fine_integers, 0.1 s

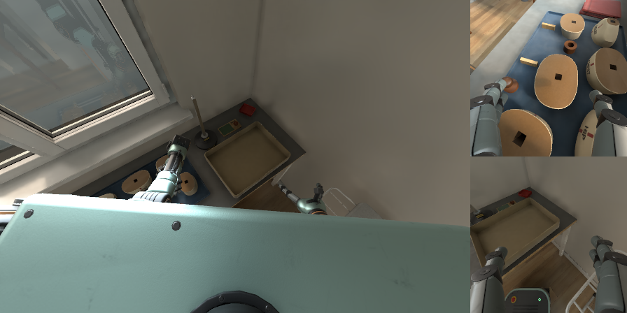R 302 -241 273, 77 3 -63, 3 -100 -1, 126, tips 0 -75 146, 12 74 147, -12 74 147. L 325 364 115, -58 39 -72, 56 83 -1, 126, tips 0 74 145, 12 -74 147, -12 -74 147. Base. Head 4 64. Camera 114 4 896, 44 3 -90, 7 -100 0
30190,-24112,27264,-28165,-330,-13349,12610,0,-7492,14557,1152,7371,14671,-1151,7370,14671,32543,36370,11452,-7061,-22823,-2759,12610,0,7443,14517,1151,-7368,14664,-1152,-7370,14656,0,0,0,738,11112

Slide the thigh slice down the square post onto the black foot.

30193,-24086,27271,-28160,-339,-13371,12610,0,-7487,14559,1152,7360,14675,-1151,7360,14675,31569,38416,10849,-8150,-21640,-3676,12610,0,7460,14509,1152,-7430,14620,-1152,-7365,14661,-3,-1,0,738,11112
